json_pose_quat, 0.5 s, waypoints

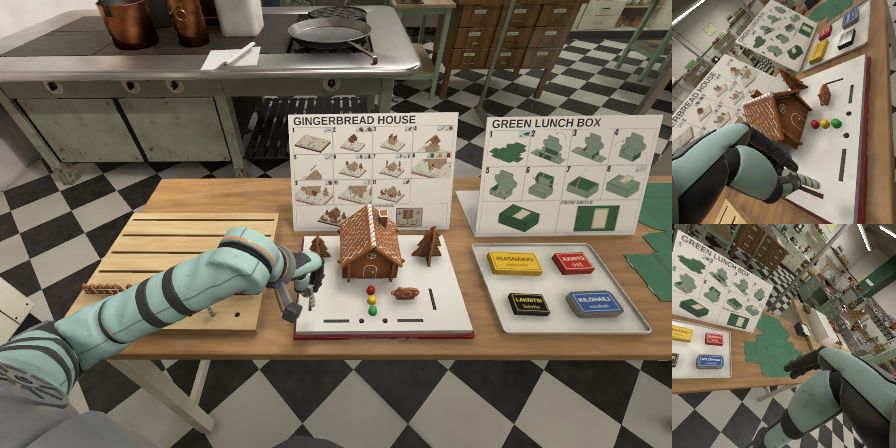R 396 -385 1277, -1 0 -100, 91 -42 -1, 81, tips 13 -10 103, 18 89 104, 3 90 105. L 371 202 984, 1 0 -100, -96 26 -2, 2, tips 13 -31 104, 18 -47 106, 4 -45 105. Base. Camera 85 30 1487, 65 27 -71, 37 -93 -1
{"right": {"position": [0.396, -0.385, 1.277], "rotation": [0.003, -0.844, -0.536, 0.003], "gripper": 0.081, "thumb": [0.013, -0.010, 0.103], "index": [0.018, 0.089, 0.104], "middle": [0.003, 0.090, 0.105]}, "left": {"position": [0.371, 0.202, 0.984], "rotation": [0.005, -0.607, 0.794, -0.006], "gripper": 0.002, "thumb": [0.013, -0.031, 0.104], "index": [0.018, -0.047, 0.106], "middle": [0.004, -0.045, 0.105]}, "base": [0.000, 0.000, 0.000]}

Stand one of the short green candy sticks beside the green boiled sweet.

{"right": {"position": [0.395, -0.386, 1.276]}, "left": {"position": [0.414, 0.078, 0.967], "rotation": [0.007, -0.620, 0.785, -0.010], "gripper": 0.000, "thumb": [0.013, -0.039, 0.101], "index": [0.017, -0.041, 0.104], "middle": [0.004, -0.042, 0.104]}}
